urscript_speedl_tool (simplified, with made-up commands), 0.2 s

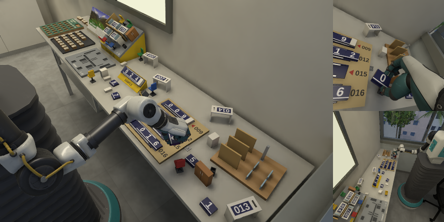R 24 626 525, 2 100 1, 97 -2 25, 29, tips 15 22 124, 23 66 125, 6 66 126, -10 43 56, -22 42 51. Base. Camera 754, -1 68 74, 100 1 0

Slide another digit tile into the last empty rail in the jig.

speedl(in_tool([0.080, 0.022, 0.047, -0.04, 0.03, -0.48]), a=5)
rq_move(216)
set_thumb([0.000, 0.000, 0.000])
set_index([0.000, 0.000, 0.000])
set_middle([0.000, 0.000, 0.000])
set_ring([0.000, 0.000, 0.000])
set_little([0.000, 0.000, 0.000])
set_base([0.000, 0.000, 0.00])
